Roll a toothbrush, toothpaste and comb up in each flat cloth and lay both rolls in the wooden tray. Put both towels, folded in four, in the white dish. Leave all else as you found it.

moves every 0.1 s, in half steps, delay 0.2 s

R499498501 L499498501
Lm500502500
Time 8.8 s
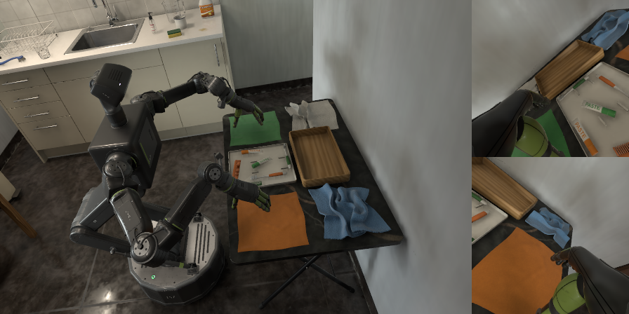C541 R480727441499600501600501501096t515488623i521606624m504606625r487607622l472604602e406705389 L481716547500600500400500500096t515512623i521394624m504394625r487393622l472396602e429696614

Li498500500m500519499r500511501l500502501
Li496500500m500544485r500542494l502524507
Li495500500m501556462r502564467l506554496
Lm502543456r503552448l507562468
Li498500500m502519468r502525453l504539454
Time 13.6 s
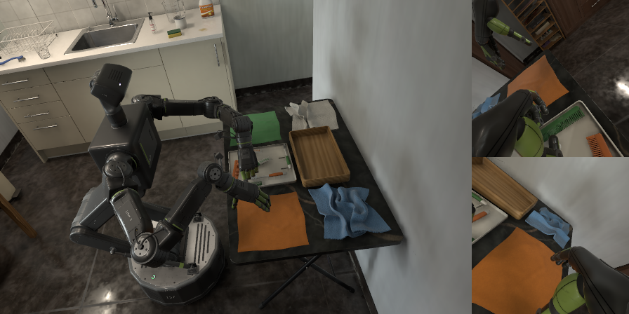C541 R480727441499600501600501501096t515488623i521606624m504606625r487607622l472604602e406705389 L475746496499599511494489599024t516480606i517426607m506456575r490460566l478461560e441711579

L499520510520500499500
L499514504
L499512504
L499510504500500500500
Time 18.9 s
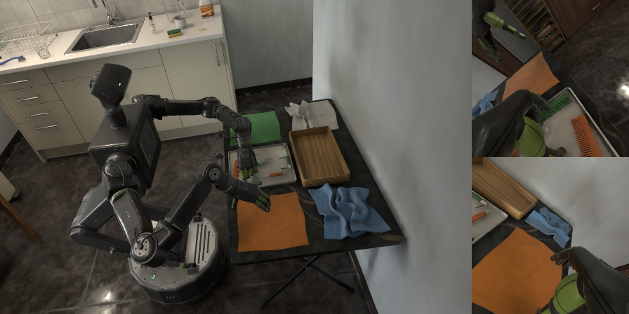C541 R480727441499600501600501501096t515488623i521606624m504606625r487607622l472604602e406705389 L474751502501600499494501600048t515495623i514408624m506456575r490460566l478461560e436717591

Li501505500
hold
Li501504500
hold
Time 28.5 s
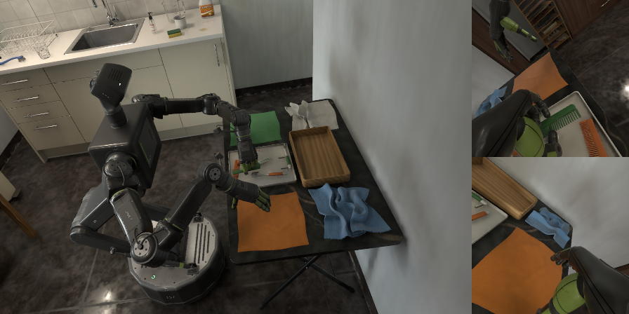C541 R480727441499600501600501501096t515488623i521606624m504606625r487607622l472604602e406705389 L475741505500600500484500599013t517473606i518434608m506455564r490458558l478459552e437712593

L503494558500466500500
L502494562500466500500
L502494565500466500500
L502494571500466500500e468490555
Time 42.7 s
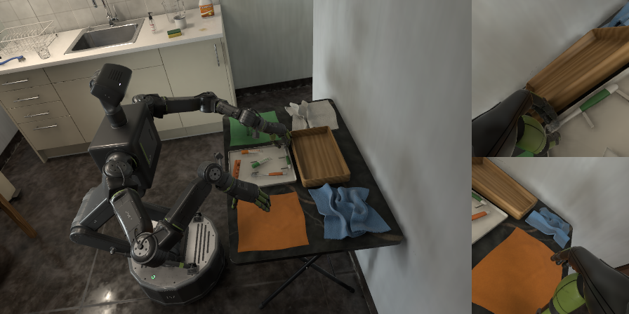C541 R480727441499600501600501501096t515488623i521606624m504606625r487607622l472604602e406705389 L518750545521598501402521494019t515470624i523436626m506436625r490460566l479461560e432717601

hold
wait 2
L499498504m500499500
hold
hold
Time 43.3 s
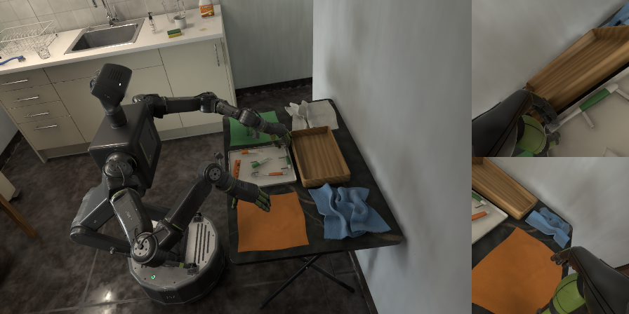C541 R480727441499600501600501501096t515488623i521606624m504606625r487607622l472604602e406705389 L518750545521598501402521494019t515470624i523436626m506436625r490460566l479461560e432717601

hold
L499502501
L499504501m500498500
hold
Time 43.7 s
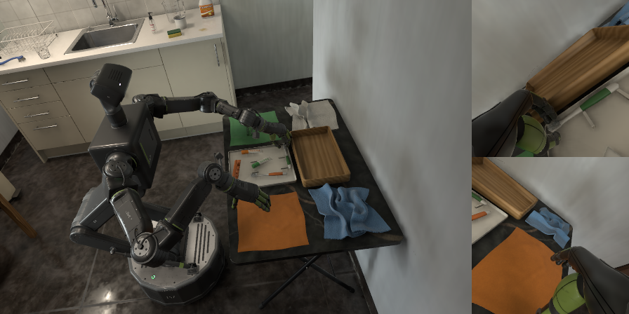C541 R480727441499600501600501501096t515488623i521606624m504606625r487607622l472604602e406705389 L518750545521598501402521494020t515470624i523436626m506436625r490460566l479461560e432717601

hold
Li501500500
hold
Lt500495500i500505500m500504500
hold
Lt500495500i500506500m500505500
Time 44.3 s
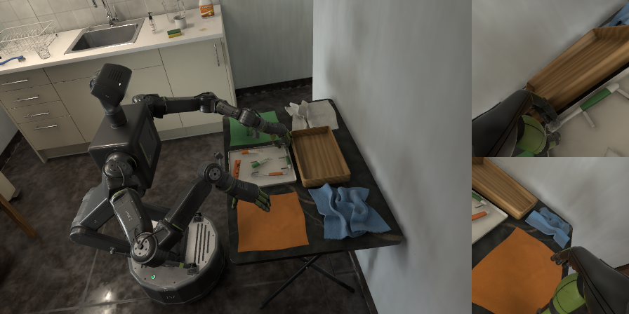C541 R480727441499600501600501501096t515488623i521606624m504606625r487607622l472604602e406705389 L518750546522598501403522494019t515470624i524436626m506435625r490460566l479461560e432717601

L496504502t500496500i500507499m500505500
Lt500496500i500508499m500505500
Lt500496500i499508499m500505500
Lt500498499i499501499m500501499
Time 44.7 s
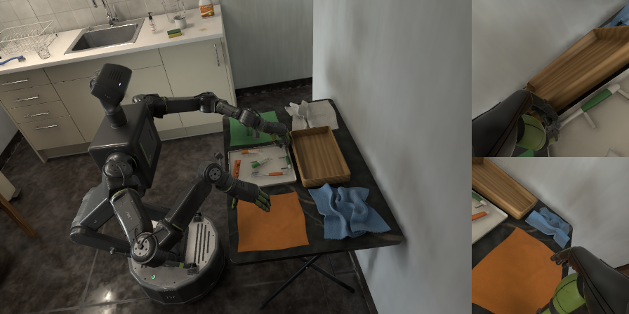C541 R480727441499600501600501501096t515488623i521606624m504606625r487607622l472604602e406705389 L518750546522598501403522494008t515465625i524442626m506442625r490460566l479461560e432717601

Lt501494498i499503499m500502499r500500499l500500499
Lt501489496i499504498m499503498r500500497l500500497
Lt501488496i499506498m499505498l501500497
Li499507498m499506498r500500497
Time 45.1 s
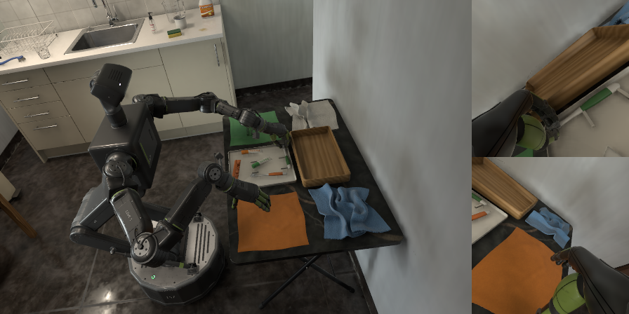C541 R480727441499600501600501501096t515488623i521606624m504606625r487607622l472604602e406705389 L518751546521598501402521494006t515463624i524442626m506442625r490460565l479461559e432717601

Lr500500497l501499497
hold
Lr500500497
Lr500500497l500500498
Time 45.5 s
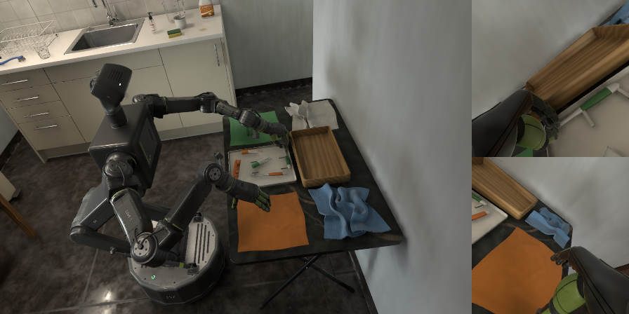C541 R480727441499600501600501501096t515488623i521606624m504606625r487607622l472604602e406705389 L518751546521598501402521494006t515463624i524442626m506442625r490460561l479460555e432717601

hold
hold
L499496501r500499498l500499498
L499494501
L499490501
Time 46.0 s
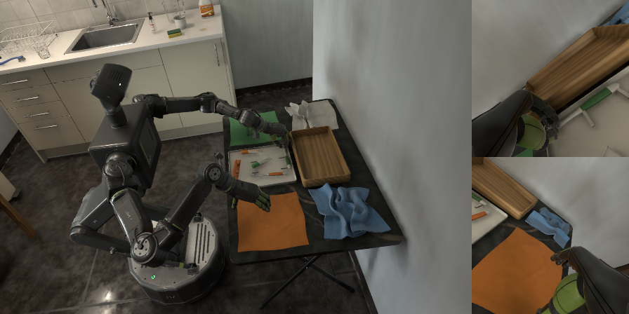C541 R480727441499600501600501501096t515488623i521606624m504606625r487607622l472604602e406705389 L518751546521598501402521494006t515463624i524442626m506442625r490460558l479460553e432717601

L500488500m500505497r499499499l500499499
L500488503
L499488501
L499486501r500498499
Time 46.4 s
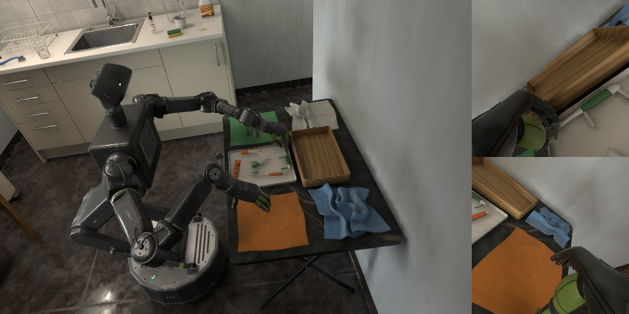C541 R480727441499600501600501501096t515488623i521606624m504606625r487607622l472604602e406705389 L518749546521598501402521494006t515463624i524443626m506443625r490459557l478459551e432716601

L499486501
L499488501
L497488500
L494486500
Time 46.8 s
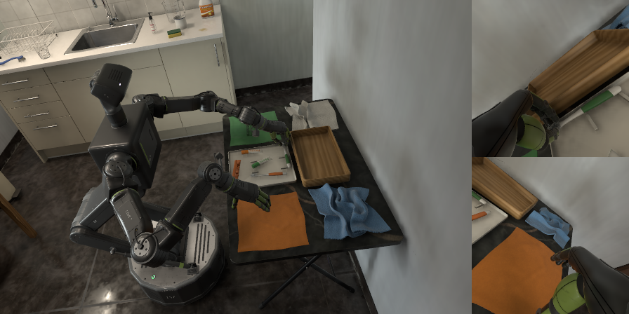C541 R480727441499600501600501501096t515488623i521606624m504606625r487607622l472604602e406705389 L518747546521598501402521494006t515463624i524443626m506442625r490457556l478458551e432715601

L493486502e502488504
L493486502
L493486502
hold
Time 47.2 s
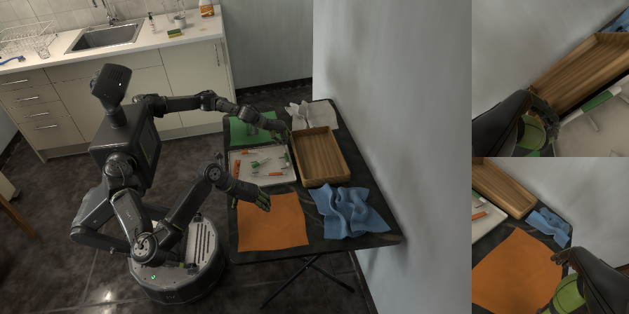C541 R480727441499600501600501501096t515488623i521606624m504606625r487607622l472604602e406705389 L517745546521598501402521494006t515463624i524443626m506442625r490457556l478458551e433713602

hold
hold
L490492513
L482484525
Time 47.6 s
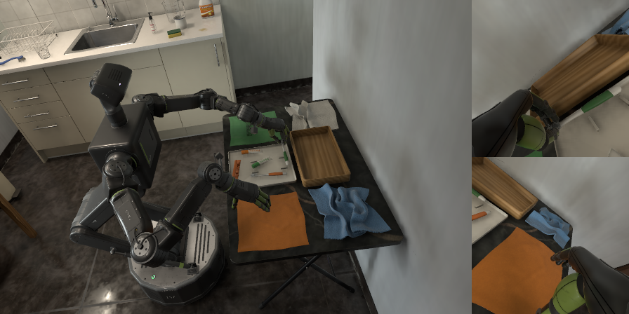C541 R480727441499600501600501501096t515488623i521606624m504606625r487607622l472604602e406705389 L517744546521598501402521494006t515463624i524443626m506442625r490457556l478458551e433713602

L480484530
L480486530
L480486533
L478488535
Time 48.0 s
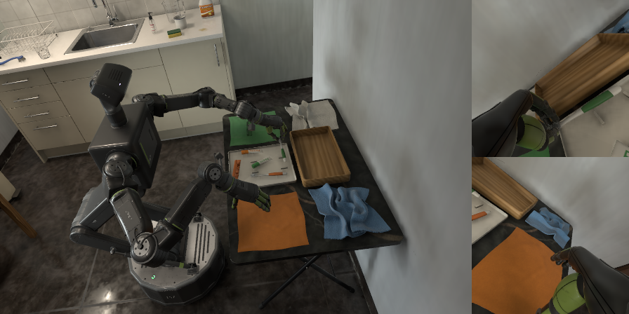C541 R480727441499600501600501501096t515488623i521606624m504606625r487607622l472604602e406705389 L513741551521598501402521494006t515463624i524443626m506442625r490457556l478458551e429712608

L477492536
L476494538
L473496540500502500500
L472498545
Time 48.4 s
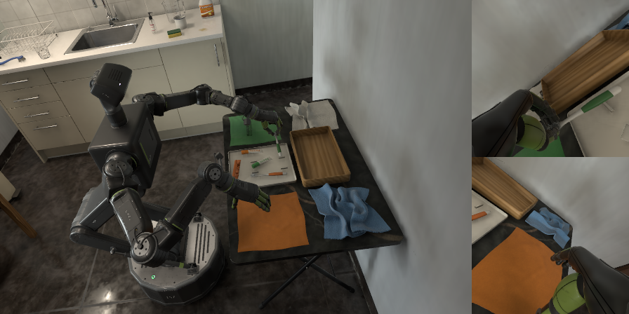C541 R480727441499600501600501501096t515488623i521606624m504606625r487607622l472604602e406705389 L509739558521598501403521494006t515463624i524443626m506442625r490457556l478458551e424712615

L470498549499504501500
L469498553t501490497i498507497m500505498
L466498556500504500500e452486545
L464500559e448480547
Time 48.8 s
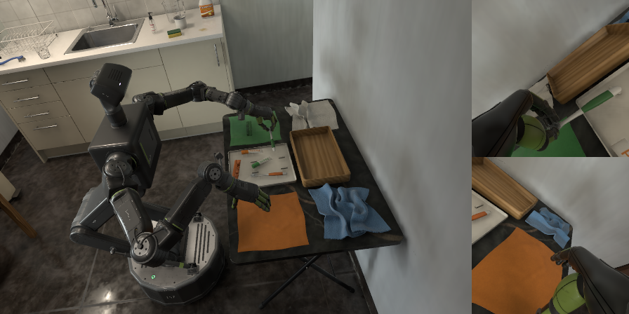C541 R480727441499600501600501501096t515488623i521606624m504606625r487607622l472604602e406705389 L503739568521598500402521496006t515463624i524443626m506442625r490457556l478458551e416711624

L464500562501504501500
L465500560
L465500558499504501500
L466500556
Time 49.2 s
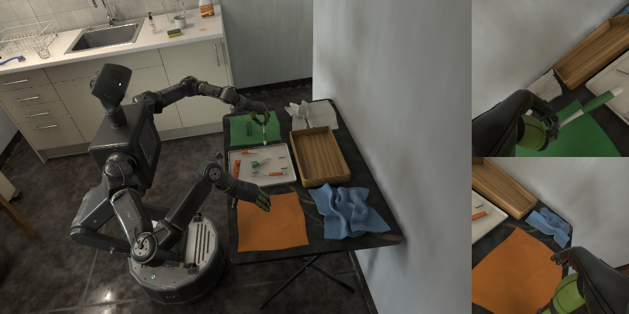C541 R480727441499600501600501501096t515488623i521606624m504606625r487607622l472604602e406705389 L496739581521598501402521499006t514463624i524443625m506442625r490457556l478458551e404707634

L469500553500502500500
L470500549500504500500
L473500543
L477502542500502500500
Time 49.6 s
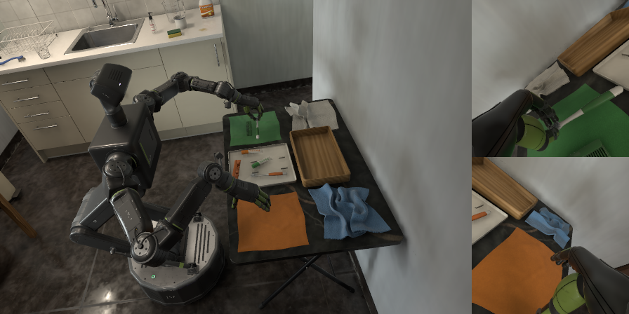C541 R480726441499600501600501501096t515488623i521606624m504606625r487607622l472604602e406705389 L489740593521598500402521501006t514463624i524443625m506442625r490457556l478458551e392703640

L480504536500502500500
L481510532
L484514526
L487520523
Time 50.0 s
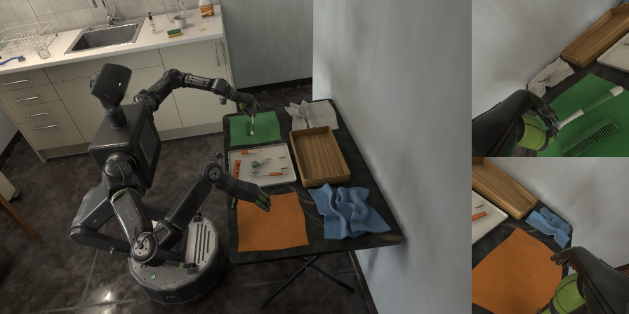C541 R480726441499600501600501501096t515488623i521606624m504606625r487607622l472604602e406705389 L484741602521598499402521503006t514463624i524443625m506442625r490457556l478458551e384699643

L488522522
L489522520
L493514510
hold
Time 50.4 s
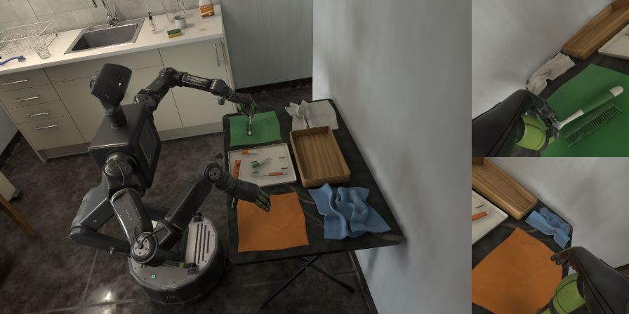C541 R480726441499600501600501501096t515488623i521606624m504606625r487607622l472604602e406705389 L481746607521598499402521503006t514463624i524443625m506442625r490457556l478458551e380698644

hold
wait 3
L500496497
hold
hold
